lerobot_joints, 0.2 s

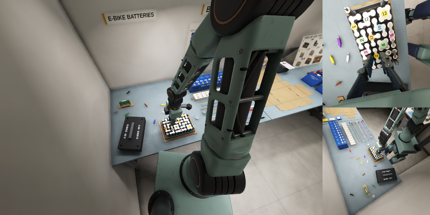R joints -8 25 13 139 -18 17 105, 321 109 108, -1 0 -100, -93 -38 0, 24. Torso joints 448. Base. Camera -9 142 752, 56 6 -83, 10 -99 0
{"j1.pos": -8.4, "j2.pos": 25.4, "j3.pos": 12.9, "j4.pos": 139.0, "j5.pos": -17.9, "j6.pos": 17.2, "j7.pos": 105.2, "grip.pos": 17, "t1.pos": 447.9, "forward.pos": 0.0, "left.pos": 0.0, "turn_left.pos": 0.0}

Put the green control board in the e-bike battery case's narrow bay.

{"j1.pos": -8.3, "j2.pos": 23.7, "j3.pos": 16.8, "j4.pos": 135.6, "j5.pos": -16.7, "j6.pos": 22.8, "j7.pos": 102.0, "grip.pos": 33, "t1.pos": 447.8, "forward.pos": 0.0, "left.pos": 0.0, "turn_left.pos": 0.0}
